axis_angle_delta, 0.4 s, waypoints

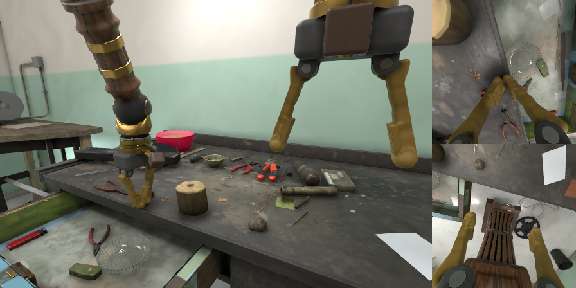R 427 50 199, 0 0 -100, 0 -100 0, 100. L 485 423 13, 0 0 -100, -100 1 0, 1. Camera 168 46 258, 84 48 -24, 49 -87 -1

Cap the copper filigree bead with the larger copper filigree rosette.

right position: 0.1 0.1 0.0; rotation: -0.20 -0.98 -0.01 0.1
left position: 0.0 0.0 0.4; rotation: -0.08 -0.03 1.00 6.0; gripper: 0.0
